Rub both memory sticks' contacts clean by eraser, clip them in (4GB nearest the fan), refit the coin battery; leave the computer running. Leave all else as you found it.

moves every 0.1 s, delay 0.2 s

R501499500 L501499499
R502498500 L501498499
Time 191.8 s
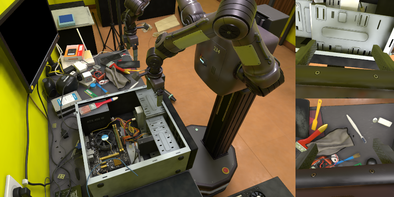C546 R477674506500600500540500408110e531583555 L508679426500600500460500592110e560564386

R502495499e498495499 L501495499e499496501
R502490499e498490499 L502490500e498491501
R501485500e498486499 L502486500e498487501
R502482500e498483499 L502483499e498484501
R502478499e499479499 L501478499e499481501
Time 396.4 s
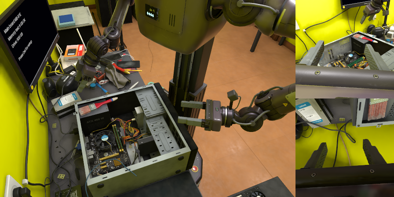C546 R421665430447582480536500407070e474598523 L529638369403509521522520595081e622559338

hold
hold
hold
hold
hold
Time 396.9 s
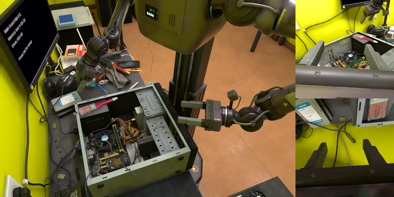C546 R421665430447582480536500407070e474598523 L529638369403509521522520595081e622559338

hold
hold
hold
hold
hold
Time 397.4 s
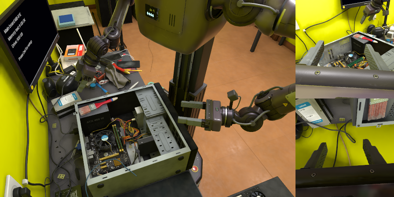C546 R421665430447582480536500407070e474598523 L529638369403509521522520595081e622559338

hold
hold
hold
hold
hold
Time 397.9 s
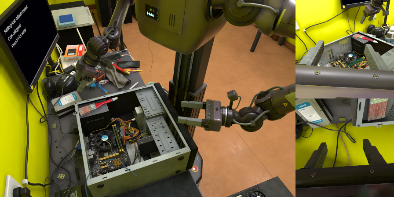C546 R421665430447582480536500407070e474598523 L529638369403509521522520595081e622559338

hold
hold
hold
hold
hold
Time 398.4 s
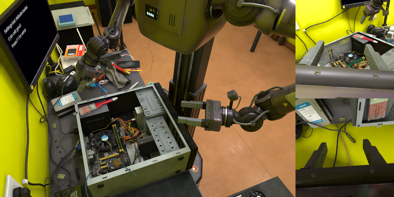C546 R421665430447582480536500407070e474598523 L529638369403509521522520595081e622559338

hold
hold
hold
hold
hold
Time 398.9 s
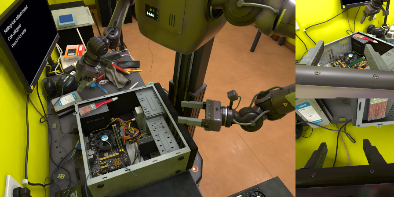C546 R421665430447582480536500407070e474598523 L529638369403509521522520595081e622559338

hold
hold
hold
hold
hold
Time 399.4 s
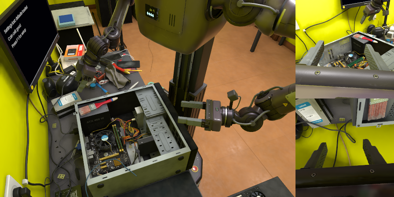C546 R421665430447582480536500407070e474598523 L529638369403509521522520595081e622559338

hold
hold
hold
hold
hold
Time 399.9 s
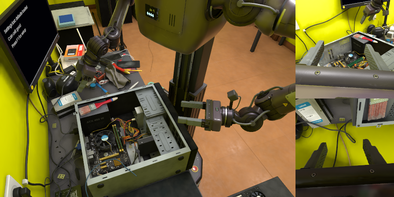C546 R421665430447582480536500407070e474598523 L529638369403509521522520595081e622559338

hold
hold
hold
hold
hold
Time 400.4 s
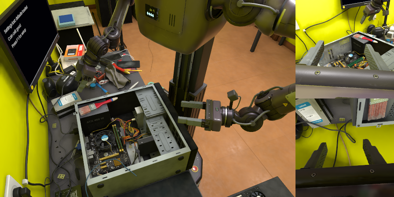C546 R421665430447582480536500407070e474598523 L529638369403509521522520595081e622559338

hold
hold
hold
hold
hold
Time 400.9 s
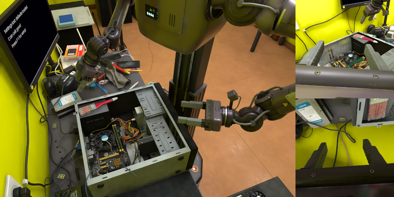C546 R421665430447582480536500407070e474598523 L529638369403509521522520595081e622559338

hold
hold
hold
hold
hold
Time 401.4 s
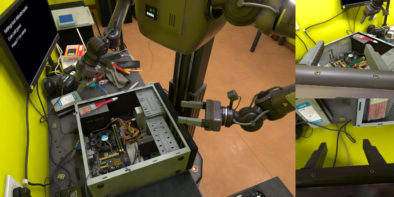C546 R421665430447582480536500407070e474598523 L529638369403509521522520595081e622559338

hold
hold
hold
hold
hold
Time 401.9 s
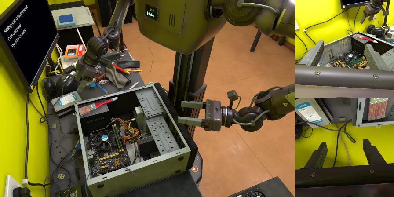C546 R421665430447582480536500407070e474598523 L529638369403509521522520595081e622559338

hold
hold
hold
hold
hold
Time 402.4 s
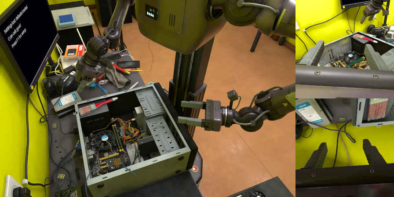C546 R421665430447582480536500407070e474598523 L529638369403509521522520595081e622559338

done
